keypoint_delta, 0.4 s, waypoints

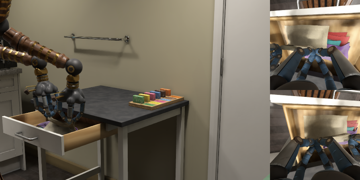R -328 511 1740, -13 98 16, -7 -17 98, 3, tips 0 -13 176, 8 -2 173, -1 9 173, -14 4 176. L -454 510 1849, 18 98 -11, -98 17 -8, 5, tips 0 15 177, 9 1 174, 0 -10 174, -13 -3 176. Base. Camera 1327, 0 20 98, 100 0 0

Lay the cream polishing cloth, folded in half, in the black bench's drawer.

R489524488492499496493502487t500510494i490502494m501490494r516496490 L487524484498498494487501493t500488493i489499494m501511493r516503490 B500500500
